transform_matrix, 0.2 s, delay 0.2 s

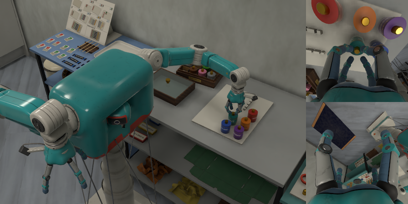R 309 -459 1306, 0 0 -100, 0 100 0, 126, tips 0 -73 123, 72 0 123, 0 72 123, -72 0 123. L 394 486 894, -1 -1 -100, 85 -53 0, 28, tips 0 20 123, 21 0 123, 0 -21 123, -21 0 124. Base. Camera 916 -810 2109, -48 59 -65, 80 60 -3
right matrix: -1.000 0.000 -0.001 0.309 0.000 1.000 0.000 -0.459 0.001 0.000 -1.000 1.306; gripper: 0.126; thumb: 0.000 -0.073 0.123; index: 0.072 0.000 0.123; middle: 0.000 0.072 0.123; ring: -0.072 0.000 0.123
left matrix: 0.530 0.848 -0.006 0.394 0.848 -0.531 -0.006 0.486 -0.009 -0.002 -1.000 0.894; gripper: 0.028; thumb: 0.000 0.020 0.123; index: 0.021 0.000 0.123; middle: 0.000 -0.021 0.123; ring: -0.021 0.000 0.124
base: 0.000 0.000 0.000

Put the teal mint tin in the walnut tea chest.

right matrix: -1.000 0.001 -0.001 0.309 0.001 1.000 0.000 -0.459 0.001 0.000 -1.000 1.306
left matrix: 0.531 0.847 -0.008 0.393 0.847 -0.531 -0.009 0.486 -0.012 -0.002 -1.000 0.878; gripper: 0.015; thumb: 0.000 0.013 0.123; index: 0.014 0.000 0.123; middle: 0.000 -0.013 0.123; ring: -0.013 0.000 0.124
